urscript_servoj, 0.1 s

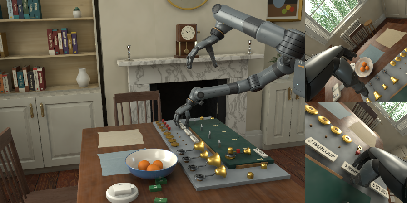R joints 24 51 -22 68 61 -46 -9, 644 -467 42, 0 -1 -100, 99 17 -1, 27, tips 16 25 123, 25 69 125, 6 69 124, -13 40 67. L joints 101 45 -62 78 -107 88 -126, 606 -8 476, 0 0 -100, -100 0 0, 96, tips 17 13 122, 29 -106 123, 6 -107 125, -18 -107 121. Torso joints 673. Base. Camera 862 1358 654, -2 -97 -24, -100 3 -3
servoj([0.4215, 0.8821, -0.3826, 1.1851, 1.0622, -0.8064, -0.1626]) # right
rq_move(183) # right
set_thumb([0.016, 0.025, 0.123]) # right
set_index([0.025, 0.069, 0.125]) # right
set_middle([0.006, 0.069, 0.124]) # right
set_ring([-0.013, 0.040, 0.067]) # right
servoj([1.7621, 0.7835, -1.0889, 1.3631, -1.8602, 1.5431, -2.2032]) # left
rq_move(0) # left
set_thumb([0.017, 0.013, 0.122]) # left
set_index([0.029, -0.106, 0.123]) # left
set_middle([0.006, -0.107, 0.125]) # left
set_ring([-0.018, -0.107, 0.121]) # left
set_torso([0.673])
set_base([0.000, 0.000, 0.0000])

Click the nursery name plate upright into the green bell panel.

servoj([0.4213, 0.8822, -0.3826, 1.1857, 1.0618, -0.8065, -0.1616]) # right
rq_move(185) # right
set_thumb([0.016, 0.026, 0.123]) # right
set_index([0.025, 0.067, 0.125]) # right
set_middle([0.006, 0.067, 0.124]) # right
set_ring([-0.013, 0.040, 0.066]) # right
set_base([0.000, 0.000, 0.0005])
